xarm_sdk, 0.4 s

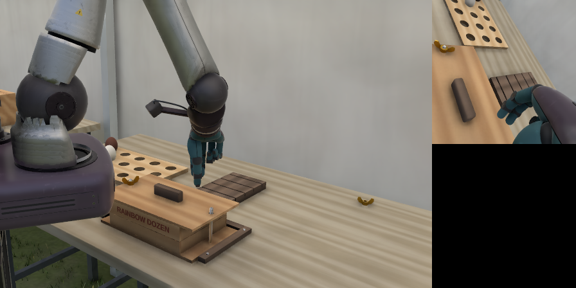R 354 72 154, 0 0 -100, 35 94 0, 46, tips 15 16 124, 24 77 126, 6 77 126, -10 40 66, -22 39 60. Base. Camera 31 -808 515, 37 88 -29, 93 -37 3
arm.set_servo_cartesian([354.0, 71.6, 153.8, -179.8, -0.1, 159.5])
arm.set_gripper_position(408)
arm.move_thumb(15.1, 16.1, 124.2)
arm.move_index(23.7, 77.4, 125.6)
arm.move_middle(6.0, 76.9, 125.5)
arm.move_ring(-10.0, 40.3, 65.8)
arm.move_little(-21.5, 39.2, 59.8)
base.move(0.0, 0.0, 0.0)

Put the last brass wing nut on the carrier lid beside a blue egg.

arm.set_servo_cartesian([354.1, 70.8, 153.8, -179.8, -0.1, 159.5])
arm.move_thumb(15.5, 16.3, 124.0)
arm.move_index(23.7, 77.6, 125.6)
arm.move_middle(5.9, 76.3, 125.4)
arm.move_ring(-10.1, 40.2, 64.9)
arm.move_little(-21.6, 39.5, 59.2)
base.move(60.3, -96.2, 0.0)
